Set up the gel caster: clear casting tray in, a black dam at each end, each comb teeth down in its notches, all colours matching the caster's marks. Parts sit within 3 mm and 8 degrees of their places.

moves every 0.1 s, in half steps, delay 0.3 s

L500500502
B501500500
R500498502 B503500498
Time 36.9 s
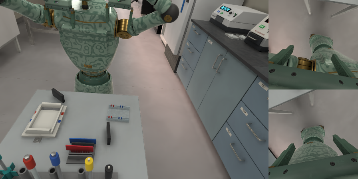C537 R414575466499600500400499505110e347542456 L487564479500600501400500504110e552541475

L500498500 B506501496
B509501494
B513501493
R500500500 B515501491
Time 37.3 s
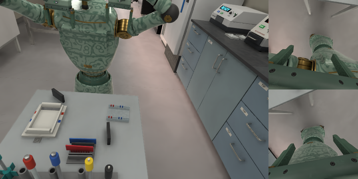C537 R414574465499600500400499506110e347542456 L487565479500600501400500504110e551542474

B518501490
B520501488
B522502487
B523502486
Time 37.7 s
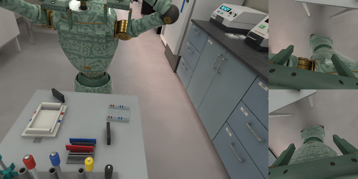C537 R412575460499600501400499508110e345542453 L485564472500600501400500506110e550541467

B524502486
B525502485
B525502485
B525501485
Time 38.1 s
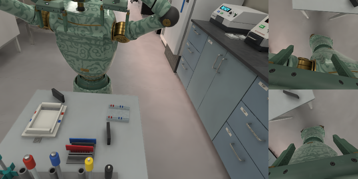C537 R409575452499600501401499512110e342542447 L482564460500600501401500510110e547541454

B525501486
B524502486
B522502487
B521502487
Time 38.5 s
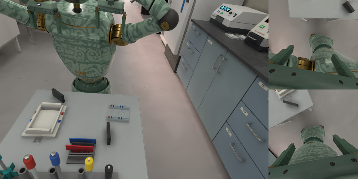C537 R405574443499600501401499516110e337542441 L478564448500600501401500515110e543541439

B519501489
B516501490
B514501492
B511501493
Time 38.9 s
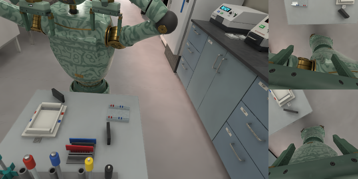C537 R401575434499600501402499520110e333542435 L475564437500600501402500518110e539541425

B508501495
B505500497
hold
hold
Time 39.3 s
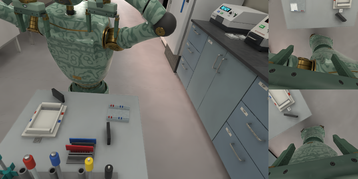C537 R398575430499600501402499522110e331542432 L472564431500600501402500521110e536541416

hold
hold
hold
R492500503 L502504498500496500500
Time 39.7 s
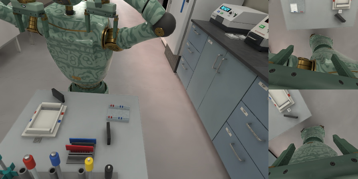C537 R398575429499600501403499522110e330542431 L472564430500600501402500521110e535541414

R481500506 L507514491500488500500
R457498511 L515532476500474500500
R439498515 L522548463500460500495
R430498518 L531566450500446500500
R430500518 L537580439498434500496
